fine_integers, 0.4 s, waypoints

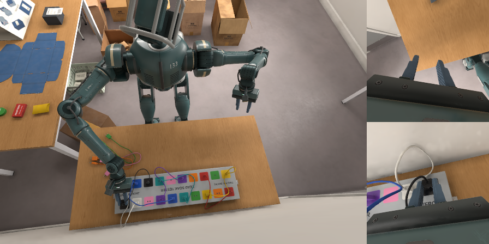R 688 -233 89, 73 0 -68, 1 -100 0, 21. L 315 397 256, 34 12 -93, -52 -80 -30, 42. Base. Camera 711 19 1045, -40 8 -91, 10 99 4
68847,-23267,8875,28815,103,12472,2080,31528,39719,25582,-27488,8728,-4341,4161,0,0,0

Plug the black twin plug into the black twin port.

68853,-23333,7550,28809,94,12478,104,31524,39737,25611,-27488,8727,-4341,4161,2,6,0
